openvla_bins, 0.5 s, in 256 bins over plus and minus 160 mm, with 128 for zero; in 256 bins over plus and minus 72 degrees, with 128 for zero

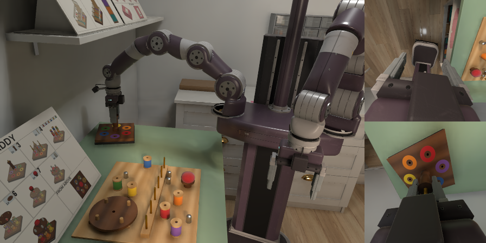R -315 -14 1248, -4 91 40, -6 40 -91, 35. L 280 170 686, -4 91 41, -93 -18 31, 94. Base. Camera 1377, 4 -91 -41

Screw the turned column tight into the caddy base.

128 128 128 128 131 129 125 128 128 128 128 128 128 255 128 128 128
